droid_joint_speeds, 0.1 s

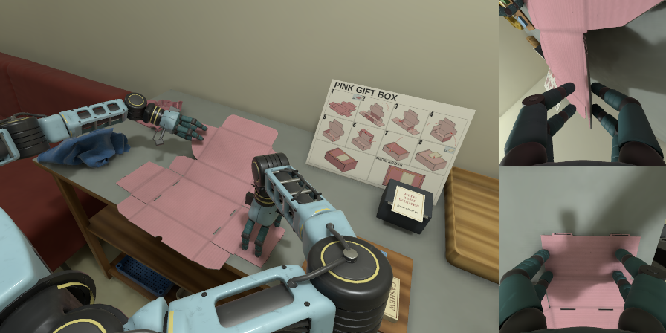R joints 95 49 -105 96 92 -78 -132, 495 -225 15, 0 0 -100, -100 3 0, 92, tips 19 -54 131, 19 54 131, -19 54 131, -19 -55 130. L joints 69 31 -67 49 130 -50 -115, 699 118 97, 42 -81 -40, 46 57 -68, 20, tips 19 18 131, 19 -18 131, -19 -18 131, -19 19 132. Torso joints 602. Base. Camera 62 -390 614, 70 34 -63, 48 -88 5

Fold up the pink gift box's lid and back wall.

[0.00, 0.00, 0.00, -0.01, 0.00, 0.00, 0.00, 0.18, 0.000, 0.000, 0.000, 0.000, 0.000, 0.000, 0.000, 0.000, 0.000, 0.000, 0.000, 0.000, 0.00, -0.01, 0.00, -0.01, 0.00, 0.00, 0.00, 0.84, 0.000, -0.026, 0.007, 0.000, 0.019, 0.000, 0.000, 0.016, 0.005, 0.000, -0.027, -0.002, -0.001, 0.000, 0.000, 0.00]
